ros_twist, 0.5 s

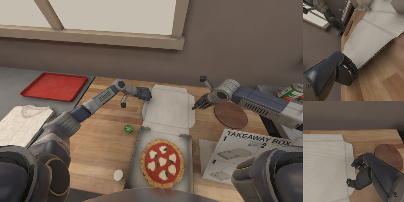R 465 -269 101, -10 46 -88, 69 -61 -40, 44, tips 15 17 124, 21 76 125, 4 76 125, -13 76 121, -28 79 109. L 565 33 38, 36 -19 -91, 16 98 -14, 0, tips 14 -34 123, 20 -50 124, 5 -50 123, -12 -49 122, -28 -51 109. Base. Head 0 54. Camera 107 -1 649, 59 0 -81, 0 -100 0

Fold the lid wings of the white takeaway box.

right_twist: {linear: {x: 0.023, y: -0.066, z: -0.109}, angular: {x: 0.18, y: 0.18, z: -0.28}}
right_gripper: {position: 0.044}
right_thumb: {thumb_x: 0.000, thumb_y: 0.000, thumb_z: 0.000}
right_index: {index_x: 0.000, index_y: 0.000, index_z: 0.000}
right_middle: {middle_x: 0.000, middle_y: 0.000, middle_z: 0.000}
right_ring: {ring_x: 0.000, ring_y: 0.000, ring_z: 0.000}
right_little: {little_x: 0.000, little_y: 0.000, little_z: 0.000}
left_twist: {linear: {x: -0.014, y: 0.008, z: 0.039}, angular: {x: -0.74, y: -0.09, z: -0.12}}
left_gripper: {position: 0.000}
left_thumb: {thumb_x: 0.000, thumb_y: -0.004, thumb_z: -0.001}
left_index: {index_x: -0.001, index_y: 0.009, index_z: -0.002}
left_middle: {middle_x: -0.001, middle_y: 0.009, middle_z: -0.002}
left_ring: {ring_x: 0.000, ring_y: 0.005, ring_z: 0.000}
left_little: {little_x: 0.000, little_y: 0.006, little_z: 0.000}
cmd_vel: {linear: {x: 0.000, y: 0.000}, angular: {z: 0.000}}
head: {pan: 0.00, tilt: 0.00}
